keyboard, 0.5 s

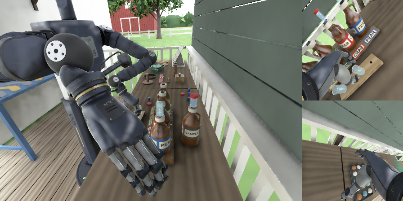R -51 236 192, 0 100 0, 76 0 -65, 96, tips 15 -26 115, 21 120 115, 4 120 116, -13 121 113, -28 116 93. L -143 474 706, 0 100 0, -89 0 45, 42, tips 15 -19 124, 24 -75 126, 6 -75 125, -10 -40 66, -21 -39 60. Base. Camera 583, -3 48 88, 100 6 0

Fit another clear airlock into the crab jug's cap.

L> d1 f23 x1
